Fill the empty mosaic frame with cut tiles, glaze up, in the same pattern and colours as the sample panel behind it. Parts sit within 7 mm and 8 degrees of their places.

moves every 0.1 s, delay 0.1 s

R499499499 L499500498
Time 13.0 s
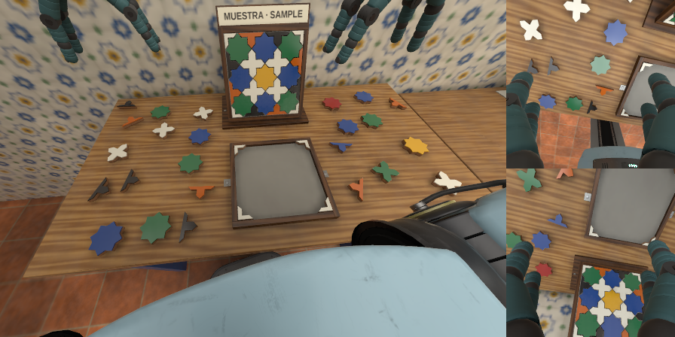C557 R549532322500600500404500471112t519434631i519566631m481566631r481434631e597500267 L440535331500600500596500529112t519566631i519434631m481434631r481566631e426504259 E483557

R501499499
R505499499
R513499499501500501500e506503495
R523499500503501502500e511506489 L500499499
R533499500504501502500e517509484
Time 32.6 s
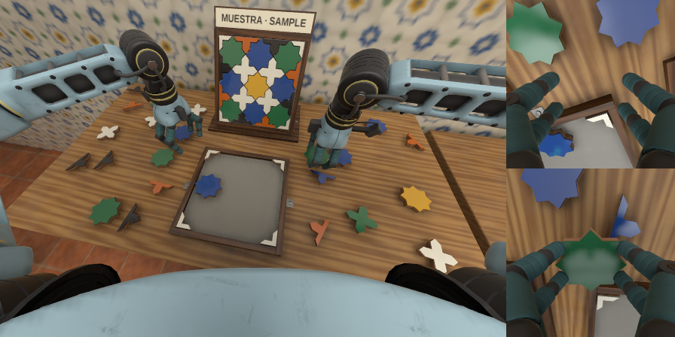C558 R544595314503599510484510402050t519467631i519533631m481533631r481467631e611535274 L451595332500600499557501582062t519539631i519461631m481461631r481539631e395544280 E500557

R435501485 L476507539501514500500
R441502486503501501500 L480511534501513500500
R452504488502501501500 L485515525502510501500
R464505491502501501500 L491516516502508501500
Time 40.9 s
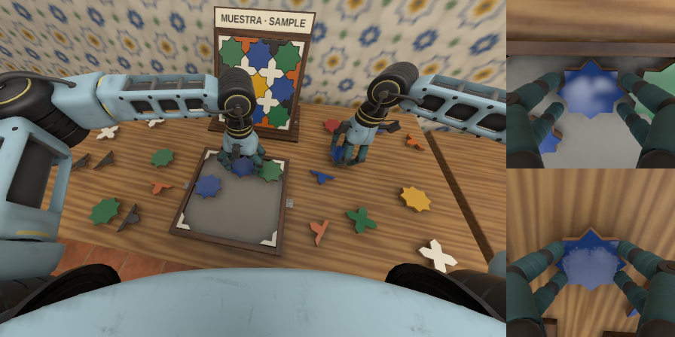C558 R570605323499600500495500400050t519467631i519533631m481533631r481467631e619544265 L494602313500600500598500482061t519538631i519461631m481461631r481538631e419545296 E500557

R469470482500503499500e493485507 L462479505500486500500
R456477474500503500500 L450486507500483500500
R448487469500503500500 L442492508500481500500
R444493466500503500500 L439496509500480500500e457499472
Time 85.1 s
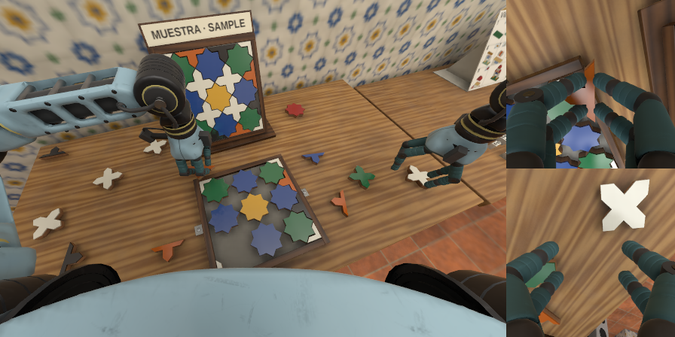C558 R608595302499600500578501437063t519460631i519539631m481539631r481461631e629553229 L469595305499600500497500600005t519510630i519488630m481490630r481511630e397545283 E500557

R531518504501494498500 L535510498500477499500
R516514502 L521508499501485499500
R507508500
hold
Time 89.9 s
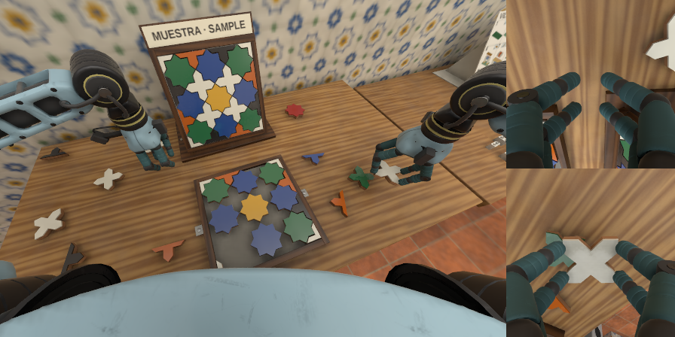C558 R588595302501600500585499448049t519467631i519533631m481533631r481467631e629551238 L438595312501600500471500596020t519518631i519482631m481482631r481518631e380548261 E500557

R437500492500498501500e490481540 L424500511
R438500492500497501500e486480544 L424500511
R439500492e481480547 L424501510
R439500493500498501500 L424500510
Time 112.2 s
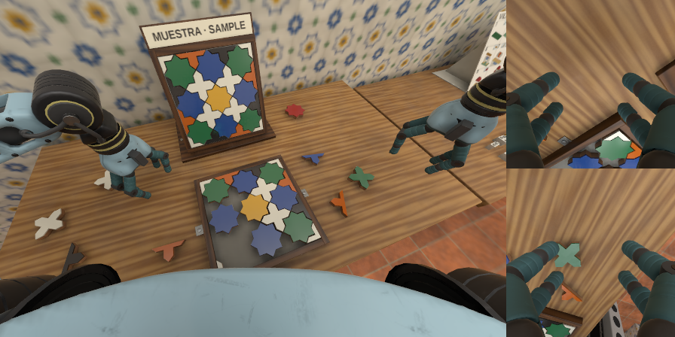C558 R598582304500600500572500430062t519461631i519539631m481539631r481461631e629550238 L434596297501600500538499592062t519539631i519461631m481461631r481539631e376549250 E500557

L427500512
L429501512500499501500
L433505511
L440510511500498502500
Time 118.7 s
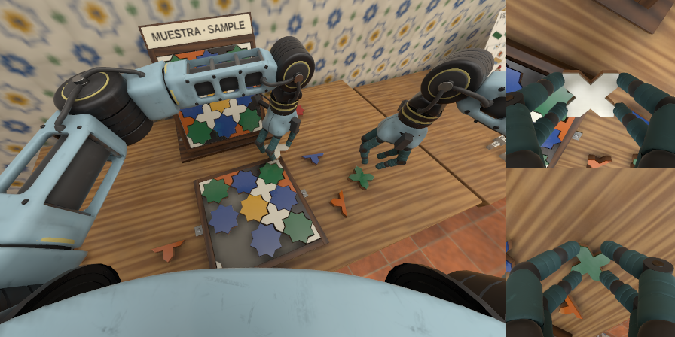C558 R584596312500600500590500456020t519482631i519518631m481518631r481482631e626548249 L518596322500600500571500570050t519533631i519467631m481467631r481533631e445547300 E500557

B472496527
R499497495501500500500 L498498496 B459494540
B449492550
B443490557
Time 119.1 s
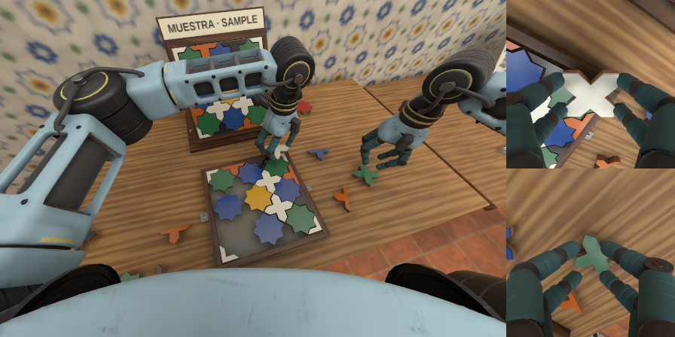C558 R584596311500600499590500456020t519482631i519518631m481518631r481482631e626548247 L518596321500600500571500571050t519533631i519467631m481467631r481533631e444546298 E500557

B440489559
B442490558
B447491552
B456493544
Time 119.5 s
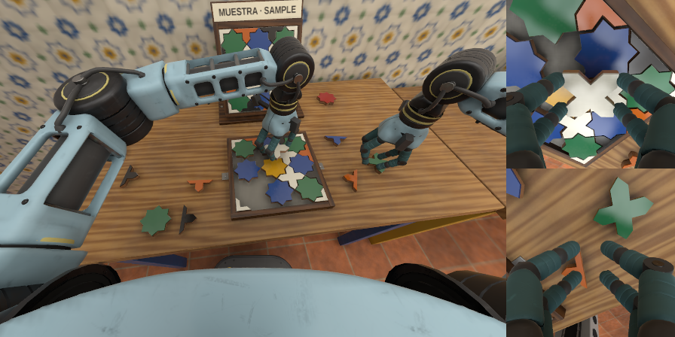C558 R584595312500600500590500456020t519482631i519518631m481518631r481482631e626548249 L518596322500600501571500570050t519533631i519467631m481467631r481533631e445547300 E500557

B468495532
B482497518
R499501502
hold
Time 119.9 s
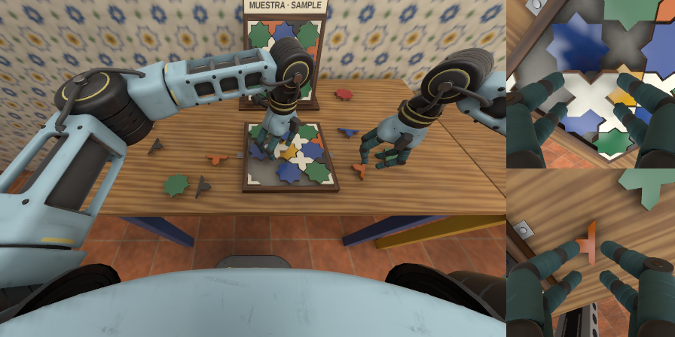C557 R584595312500600500590500456020t519482631i519518631m481518631r481482631e626548250 L518596323500600501571499571050t519533631i519467631m481467631r481533631e445547301 E500557

hold
hold
L499497496500500500500
hold
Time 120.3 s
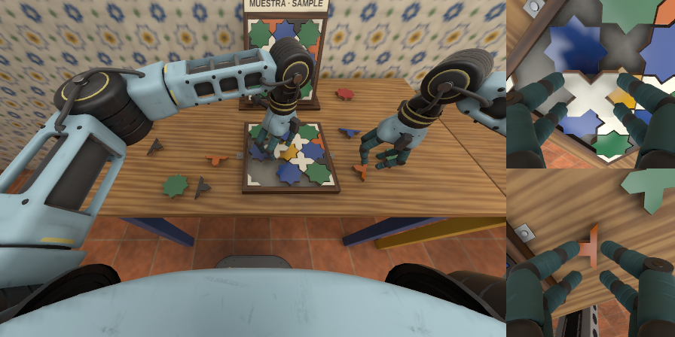C558 R584596312500600500590500456020t519482631i519518631m481518631r481482631e626548248 L517596322500600500571500570050t519533631i519467631m481467631r481533631e444547299 E500557

hold
hold
R498502499 L498500507
R498505498 L497499515
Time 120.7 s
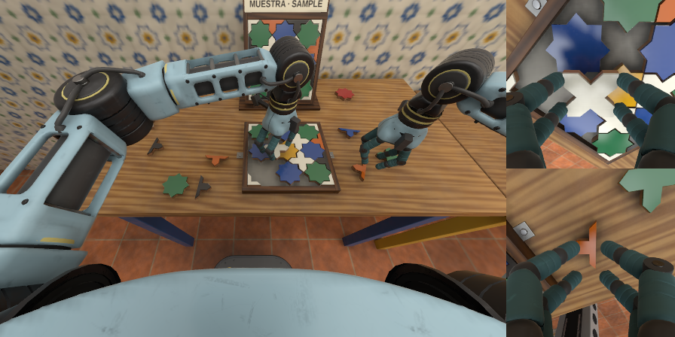C558 R584596312500600500590500456020t519482631i519518631m481518631r481482631e626548248 L518596322500600500571500571050t519533631i519467631m481467631r481533631e444547300 E500557

R497510498 L496500526
R497514499500499500500 L496502535500499500500
R497514499 L496507533
R497512499 L496510527501499500500
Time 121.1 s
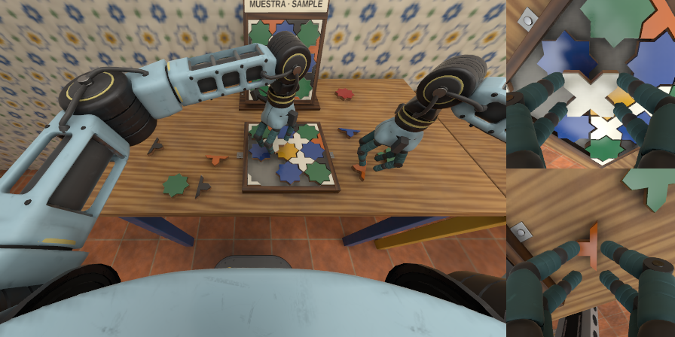C558 R583598312500600500590500456020t519482631i519518631m481518631r481482631e626549249 L517596329500600500571500571050t519533631i519467631m481467631r481533631e447547300 E500557

R498508499 L497508516
hold
hold
hold
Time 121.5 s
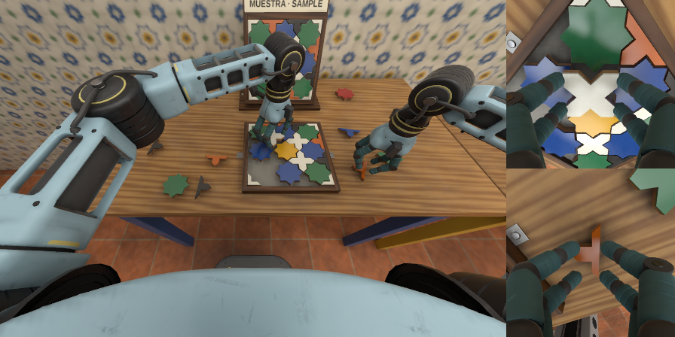C558 R583602312500600500590500457020t519482631i519518631m481518631r481482631e626549249 L516599336500600500570500571050t519533631i519467631m481467631r481533631e449548299 E500557

R499499499
hold
hold
hold
L498499499
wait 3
R501505498 L500503499
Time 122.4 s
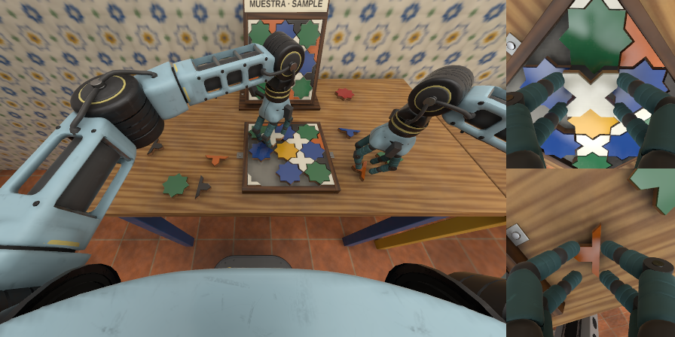C558 R583602312500600500590500457020t519482631i519518631m481518631r481482631e626549249 L516599337500600500570500571050t519533631i519467631m481467631r481533631e449548299 E500557

R502511497500501500500 L502506500500501500500
R503514496 L503508500
R502514497 L503507500
R501510498 L501505500
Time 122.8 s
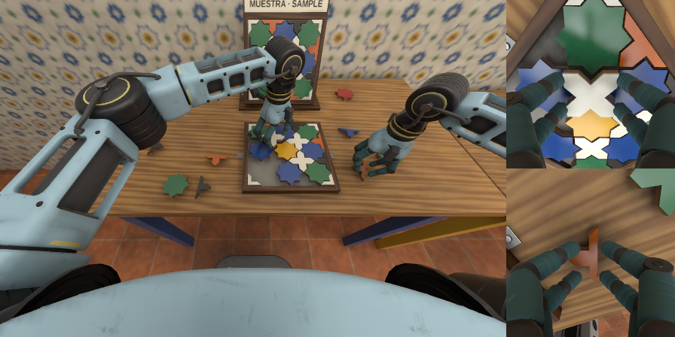C558 R584605311500600500590500456020t519482631i519518631m481518631r481482631e626550248 L517601337500600500571500571050t519533631i519467631m481467631r481533631e450549299 E500557

R500507498t500506500i500495500m500494500r500505500 L500504499t500494499i500510498m500510498r500490498
L499502499t500498500i500503500m500503500r500497500
Rt500506500i500495500m500494500r500505500 Lt500501500i500499500m500499500r500501500
Rt500506500i500495500m500494500r500505500 Lt500503500i500497500m500497500r500503500
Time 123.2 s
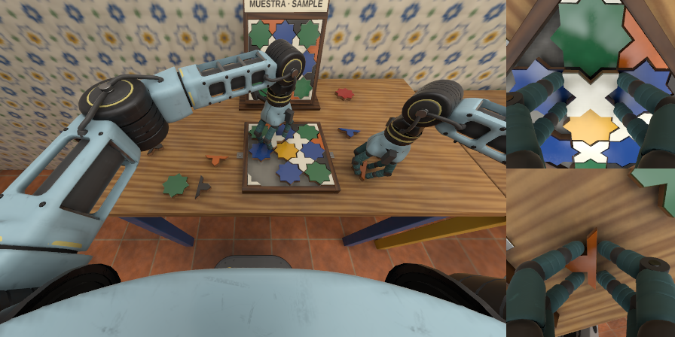C558 R584608311500600500590500456011t519487631i519514631m481513631r481486631e626551247 L517602337500600500571500571051t519534631i519466631m481466631r481534631e451549299 E500557

Rt500506500i500495500m500494500r500505500 Lt500504500i500497500m500496500r500504500
Rt500502499i500498499m500498499r500502499 Li500497500m500497500r500503500
Rt500504498i500493497m500493497r500506497
Rt500507496i500488495m500488494r500511495
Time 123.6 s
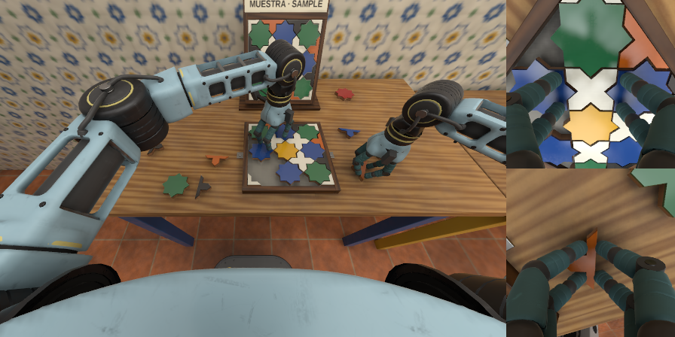C558 R584608311500600500590500456007t519490632i519512631m481511632r481488631e627551247 L517602337500600500571500571059t519538631i519463631m481462631r481537631e451549299 E500557

R499498499t500509496i500486494m500486493r500513494 L499498499
R499492499 L499492499
R498484499500501500500m500487494 L496485498t500502500i500498500m500498500r500502500
R494476498500507500500 L484482491
R488472496500514500500 L469483482
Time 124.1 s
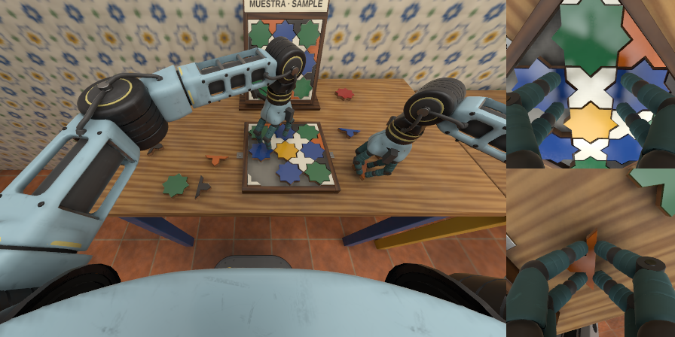C558 R584606311500600500590500456005t519490631i519511631m481510631r481489631e626550247 L517600337500600500571500571060t519538631i519462631m481462631r481538631e450549299 E500557

R477473493500521500500 L453488474500501500500
R467477491500525499500 L441493468
R460484488500527499500 L435497464499502500500
R456491487500528500500 L433499463
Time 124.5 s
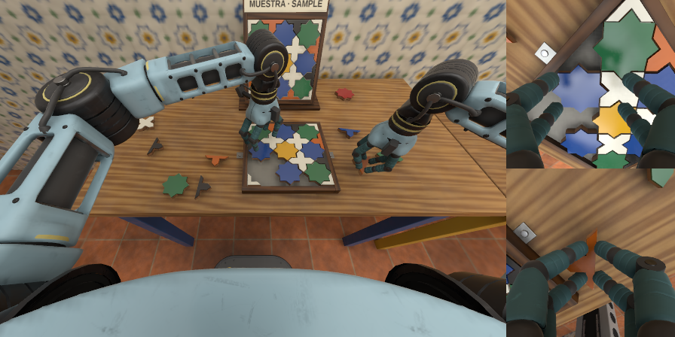C558 R578598309500600500580500440005t519490631i519511631m481510631r481489631e626549250 L505596331500600501571499570063t519539631i519461631m481461631r481539631e435547299 E500557

R455496487500528500500e491492524 L433500462
R454498486500529501500e488489526 L433500462499501500500
R454499486500529500500 L433500462
R454499486500529500500 L432500462
